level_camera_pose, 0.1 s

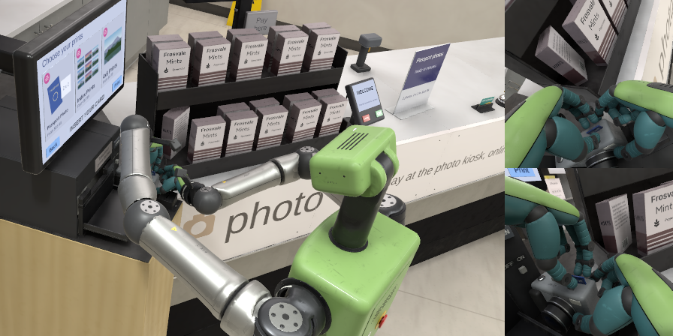R -114 1023 1288, -81 55 20, 9 -21 97, 28, tips 15 16 124, 15 76 125, 6 44 73, -10 40 65, -21 39 59. L -123 985 1295, -1 100 0, -22 0 -97, 13, tips 15 -34 123, 24 -62 125, 6 -62 125, -10 -40 66, -21 -39 59. Camera 1069, 10 58 81, 99 -17 0
R471756572419555520509479597028t500500500i500500500m500500500r500500500l500500500 L469746574499600500478500403013t500500500i500500500m500500500r500500500l500500500

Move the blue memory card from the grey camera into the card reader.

R472756572t500502500i500498500m500500501r500500501l500500501 L469747574500600500478500403015t500502501i500502500m500501500
